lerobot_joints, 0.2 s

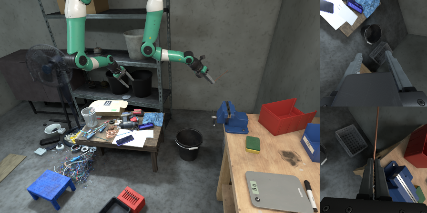R joints 99 -24 106 11 -41 128, -15 -496 681, 2 -67 -74, -81 -45 38, 3. L joints -32 -30 108 17 -48 64, 161 39 653, 31 -45 -84, 55 -63 54, 50. Torso joints 623. Base. Camera -1089 -51 1262, 83 -8 -56, -13 -99 -5
{"right_j1.pos": 98.9, "right_j2.pos": -24.0, "right_j3.pos": 105.7, "right_j4.pos": 11.3, "right_j5.pos": -40.7, "right_j6.pos": 128.4, "right_grip.pos": 3, "left_j1.pos": -31.6, "left_j2.pos": -30.0, "left_j3.pos": 107.5, "left_j4.pos": 16.9, "left_j5.pos": -48.0, "left_j6.pos": 63.7, "left_grip.pos": 63, "t1.pos": 622.9, "forward.pos": 0.0, "left.pos": 0.0, "turn_left.pos": 0.0}

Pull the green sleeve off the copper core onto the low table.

{"right_j1.pos": 99.1, "right_j2.pos": -24.0, "right_j3.pos": 105.7, "right_j4.pos": 11.5, "right_j5.pos": -40.9, "right_j6.pos": 128.2, "right_grip.pos": 0, "left_j1.pos": -31.8, "left_j2.pos": -30.0, "left_j3.pos": 107.6, "left_j4.pos": 16.7, "left_j5.pos": -47.9, "left_j6.pos": 64.0, "left_grip.pos": 63, "t1.pos": 622.9, "forward.pos": -45.0, "left.pos": -46.0, "turn_left.pos": -0.1}
